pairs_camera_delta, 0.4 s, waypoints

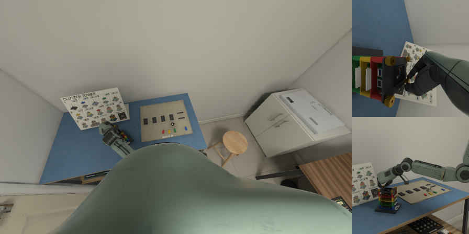R -465 72 881, 6 -24 97, -100 -8 4, 7, tips 17 36 149, 22 71 150, 8 54 76, -14 50 69. Base. Camera 941, 0 -53 -85

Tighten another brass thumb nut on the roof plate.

position x=+0 y=-1 z=+0 rotation rx=+0.0 ry=+0.1 rz=+0.0 grip=+7 thumb thumb_x=+2 thumb_y=-3 thumb_z=-1 index index_x=-1 index_y=+9 index_z=+0 middle middle_x=+0 middle_y=-2 middle_z=+6 ring ring_x=+0 ring_y=-1 ring_z=+7
